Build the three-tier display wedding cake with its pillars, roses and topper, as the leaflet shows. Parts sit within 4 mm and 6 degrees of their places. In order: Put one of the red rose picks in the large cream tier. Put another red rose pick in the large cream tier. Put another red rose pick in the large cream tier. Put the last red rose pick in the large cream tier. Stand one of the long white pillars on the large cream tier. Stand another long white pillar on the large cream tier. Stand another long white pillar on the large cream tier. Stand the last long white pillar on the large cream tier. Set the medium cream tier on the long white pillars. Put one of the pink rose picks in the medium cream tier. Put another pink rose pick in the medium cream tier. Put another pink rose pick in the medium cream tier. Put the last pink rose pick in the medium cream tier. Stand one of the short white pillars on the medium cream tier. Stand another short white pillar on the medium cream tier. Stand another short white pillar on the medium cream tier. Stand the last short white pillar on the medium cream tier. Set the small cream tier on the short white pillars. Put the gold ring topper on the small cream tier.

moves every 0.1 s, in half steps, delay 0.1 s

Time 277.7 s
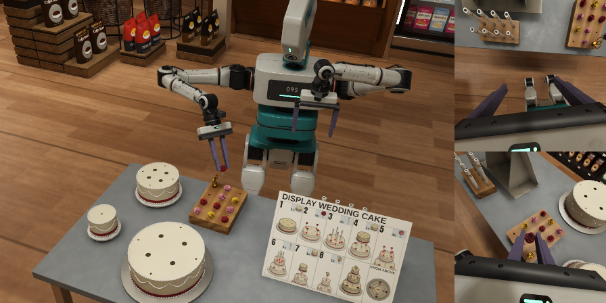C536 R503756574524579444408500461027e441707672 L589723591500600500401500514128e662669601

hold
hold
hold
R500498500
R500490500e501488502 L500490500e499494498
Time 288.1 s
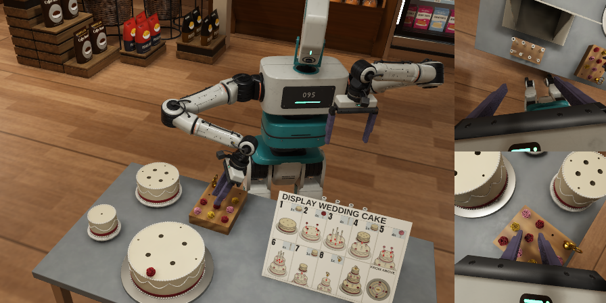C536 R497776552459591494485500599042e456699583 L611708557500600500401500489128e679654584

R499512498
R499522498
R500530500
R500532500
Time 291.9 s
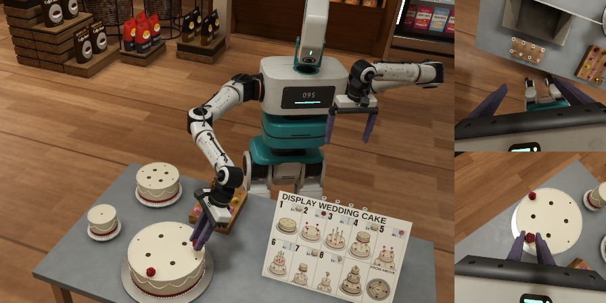C536 R481757476462591484460499592028e483693558 L611708556500600500401500489128e679654584

hold
hold
hold
hold
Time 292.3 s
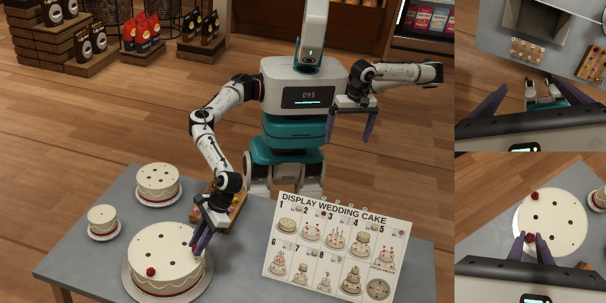C536 R481760475462591483460500591028e483695558 L611708557500600500401500489128e679654584

hold
hold
R501502502
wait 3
R500512500
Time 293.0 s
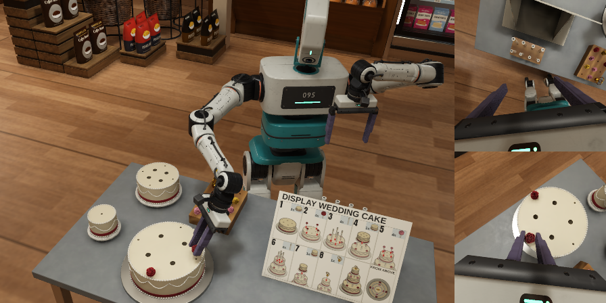C536 R481760475462591483460500592028e483695558 L611708557500600500401500489128e679654584

R500524500
R500528500
R500528500e502504499
R500528500
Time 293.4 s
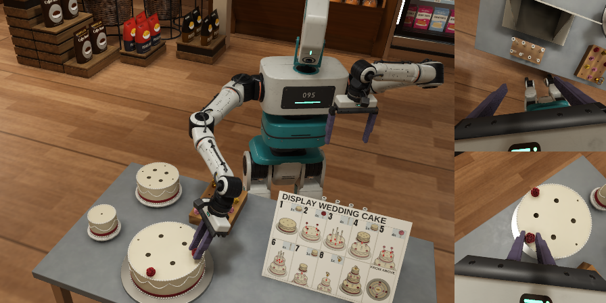C536 R481765475462591483460500592028e483697558 L611708557500600500401500489128e679654584

R500524500
R500516500
hold
hold
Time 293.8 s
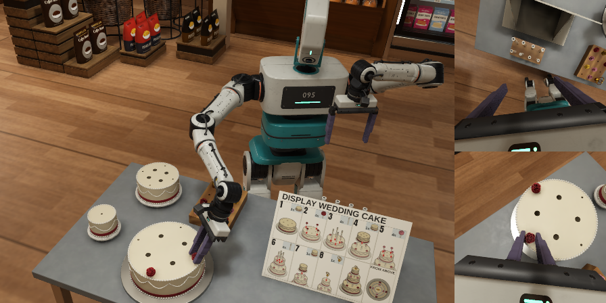C536 R481770475462591483460500592028e484698557 L611708557500600500401500489128e679654584

hold
hold
R500500500500500500514
hold
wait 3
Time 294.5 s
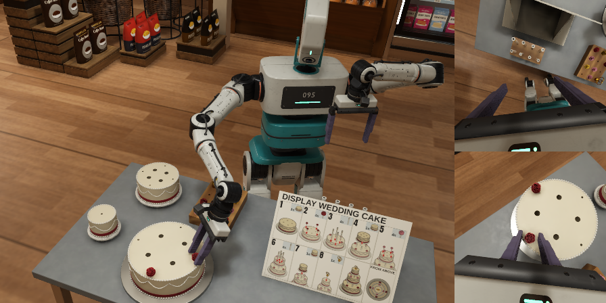C536 R481770475462591483460500592042e484698557 L611708557500600500401500489128e679654584

hold
R500488500
R500466500
R500444513
R500432535500502500500
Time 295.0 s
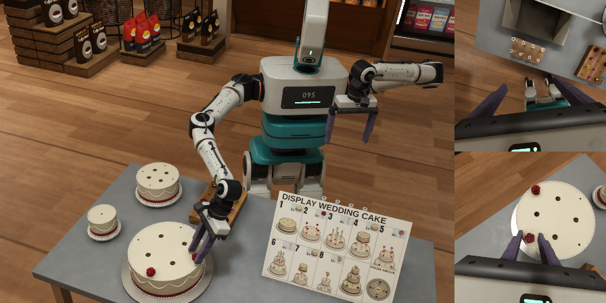C536 R481766475462591483460500591042e483697557 L611708556500600500401500489128e679654584

R500452563500506500500
R501492587501510502500
R501522602502512501500e437502548
R500532608502512499500e441502548
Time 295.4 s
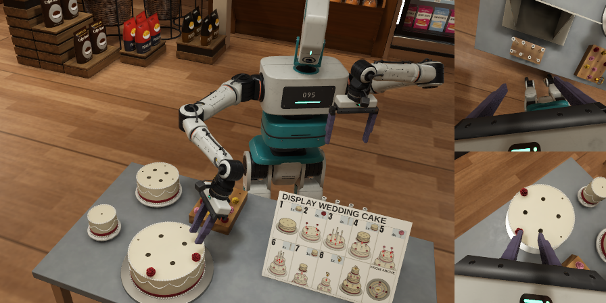C536 R481757488460590484463501593042e472693565 L611708557500600500401500489128e679654584

R501532610502510499500
R501532610502510499500
R501532610504512499500
R500532608504512499500
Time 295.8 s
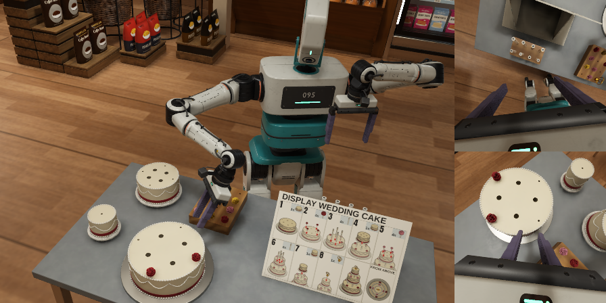C536 R482763512459590486470501595042e460695577 L611708557500600500401500489128e679654584

R500532608502512499500
R502532608502512499500
R502532608502512499500e475500543
R502532608502510499500
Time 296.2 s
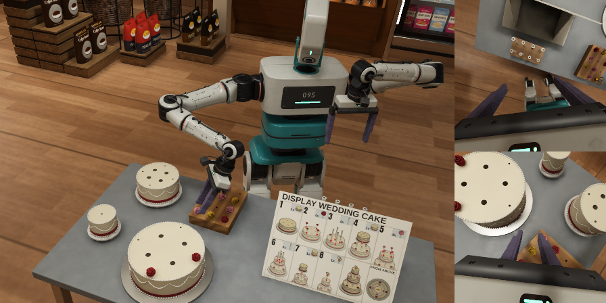C536 R483770535458590490478501598042e453697588 L611708557500600500401500489128e679654584

R502526593502510499500
R500520571
R500512542502504499500
R501506516
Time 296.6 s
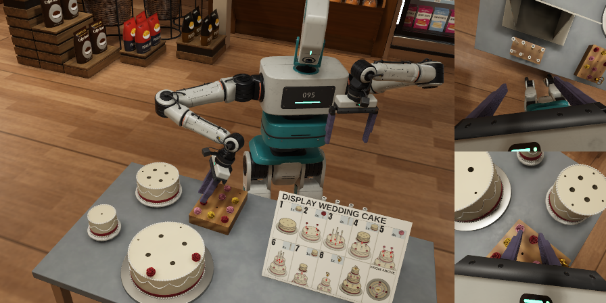C536 R484775555458590492484501599042e449697597 L611708557500600500401500489128e679654584

hold
hold
hold
R501504502502502499500
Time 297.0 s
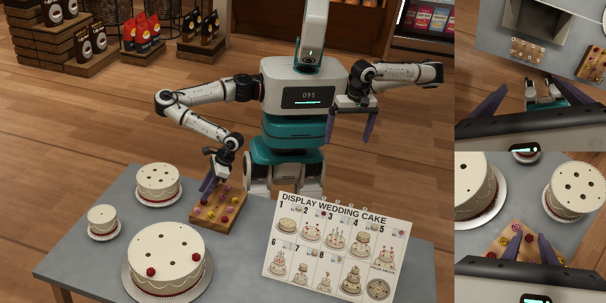C536 R484776557458591493485501599042e448698598 L611708557500600500401500489128e679654584

R501512502
R500524500502502501500
R502530499
R502532499
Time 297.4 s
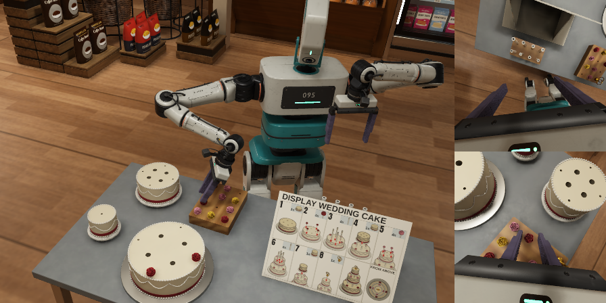C536 R484779557458590495487499599042e449698596 L611708557500600500401500489128e679654584

R500528500
R500516500
hold
hold
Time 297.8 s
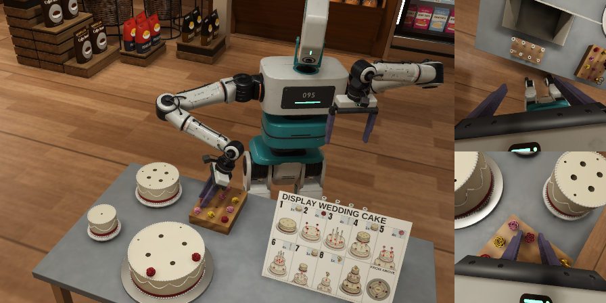C536 R484784557457590495487499599042e450700594 L611708557500600500401500489128e679654584

R500500500499500498480
hold
hold
hold
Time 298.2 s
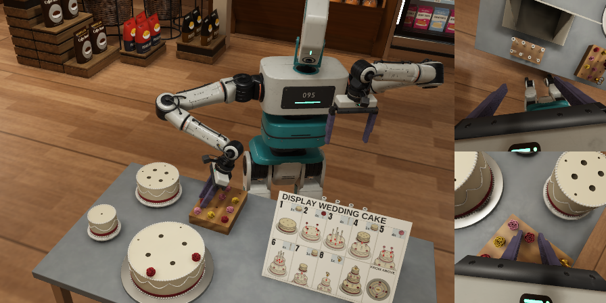C536 R484785557458591495487499599038e450700595 L611708557500600500401500489128e679654584

hold
hold
R500500500500500500492
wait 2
R500480500
R498454499
R494430493500498500500
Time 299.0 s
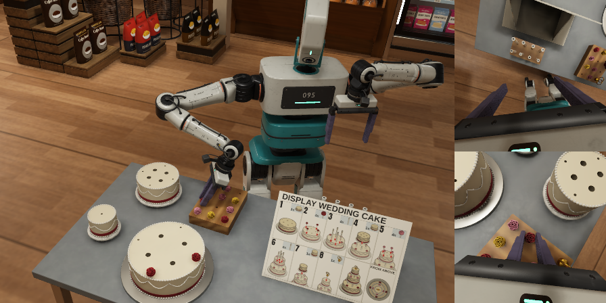C536 R484783557458591495487499599028e449700595 L611708556500600500401500489128e679654584

R485416484501496502500
R465422465501492502500
R444438445501488502500
R437452433500486500500
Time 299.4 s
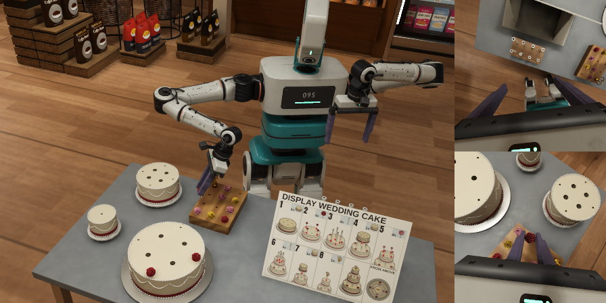C536 R480766553458591493483500599028e447696601 L611708557500600500401500489128e679654584

R435460427500486500500
R436470423499488502500
R435480419499490502500
R436486417498490501500
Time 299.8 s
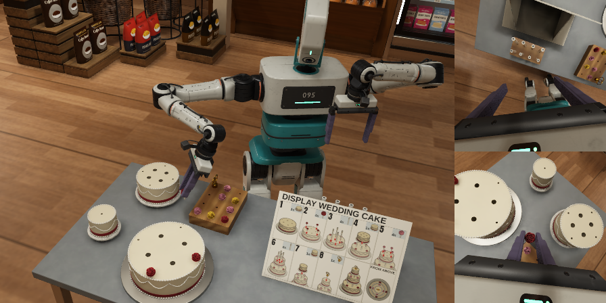C536 R465757538460591490473499596028e446694603 L611708557500600500401500489128e679654584

R438492416498490501500e509492474 Le500500500
R437496414499490502500
R439498412496492501500
R441500413496492501500
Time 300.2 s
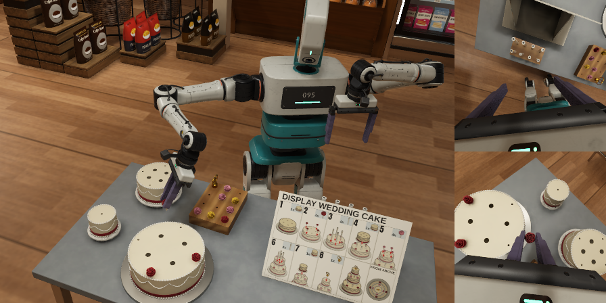C536 R451755520460591488467498594028e448693597 L611708557500600500401500489128e679654584

R439502414499492502500
R440504416499492502500
R446508422496492501500
R465520446
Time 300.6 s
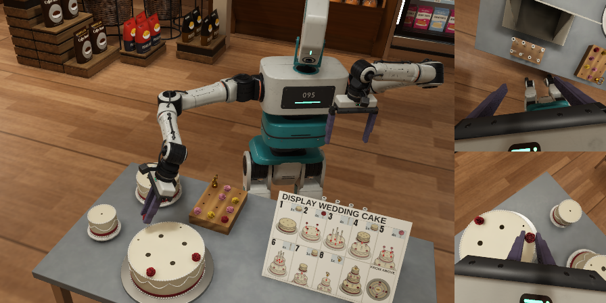C536 R437755501461591486462498592028e454693586 L611708557500600500401500489128e679654584

R484530473499498502500
R493522492
R499510498
hold
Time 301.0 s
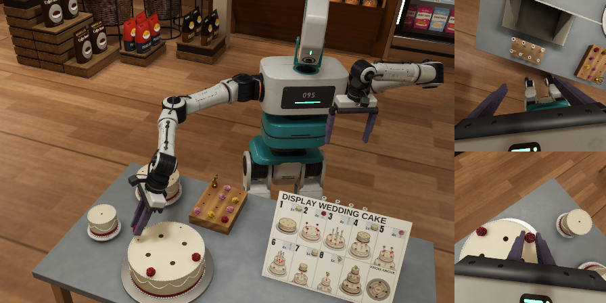C536 R432760494461591484460499591028e458695580 L611708556500600500401500489128e679654584

hold
R500504500
R501510502
R501518502
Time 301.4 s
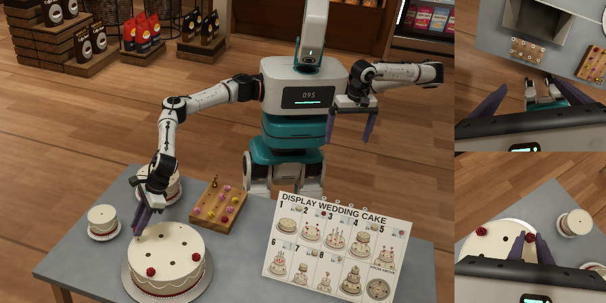C536 R432760494461591484459499591028e458695580 L611708557500600500401500489128e679654584

R500524500
R500526500
R500526500
R500524500e501500502
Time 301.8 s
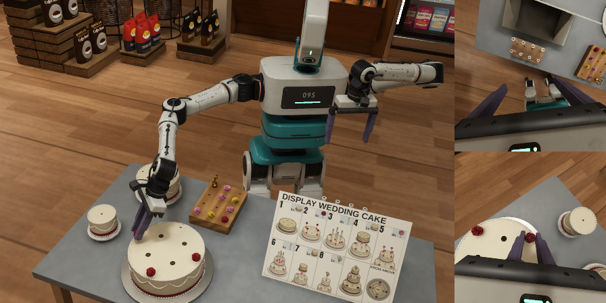C536 R432765494461591484460499591028e458697580 L611708557500600500401500489128e679654584

R500522500
R502512499
hold
R500500500
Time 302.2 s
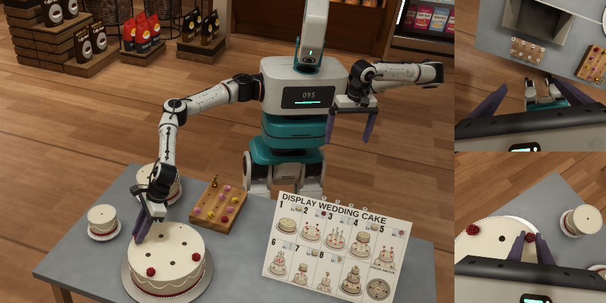C536 R432770494461591484460499591028e458697579 L611708557500600500401500489128e679654584

hold
R500500500500500500514
hold
hold
hold
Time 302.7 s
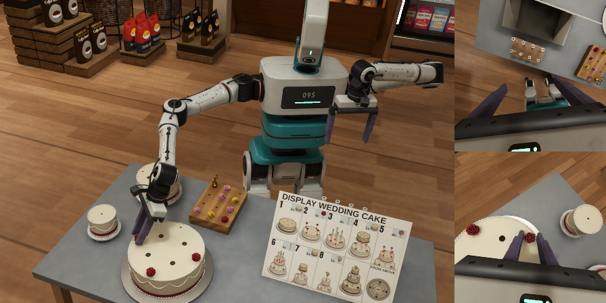C536 R432770494461591484459499591042e458697580 L611708557500600500401500489128e679654584

R500496500
R500478500
R504458501500498500500
R533450505499490498500
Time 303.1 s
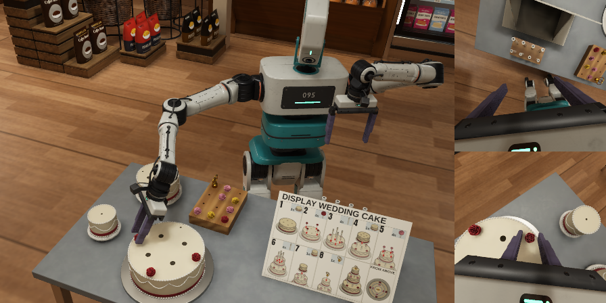C536 R432766494461591484459499591042e458697580 L611708556500600500401500489128e679654584

R565456510499484498500
R590474515500478500500
R602496522500476500500
R603512532500478500500e487498518
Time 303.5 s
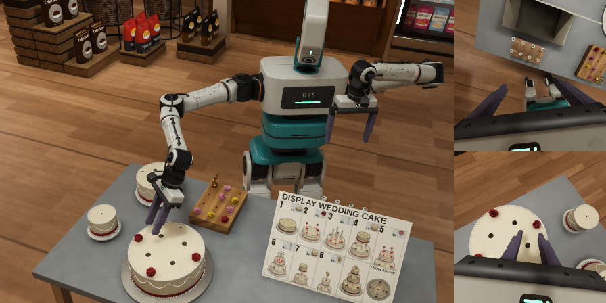C536 R448759497464591478447500585042e455694584 L611708557500600500401500489128e679654584

R598522544500480500500e489498518
R593526554501480498500
R590528559501482498500
R587530562502484499500
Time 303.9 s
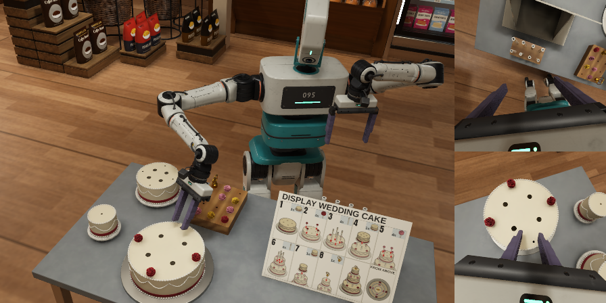C536 R469763506468590472434500575042e452694589 L611708557500600500401500489128e679654584

R587532562502484499500
R585532563501486498500
R582532566501486498500
R580534566502486499500e508506485
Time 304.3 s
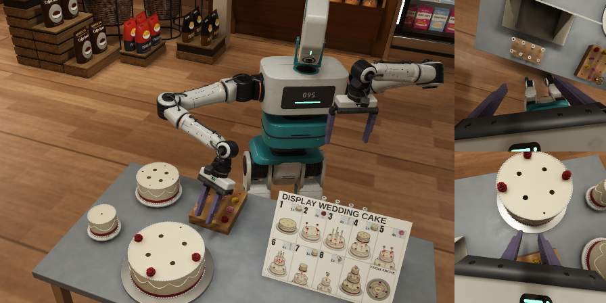C536 R489769520472590468426501567042e452697590 L611708557500600500401500489128e679654584

R577532563502488499500
R560524549502490499500
R539516534502492499500
R520508517
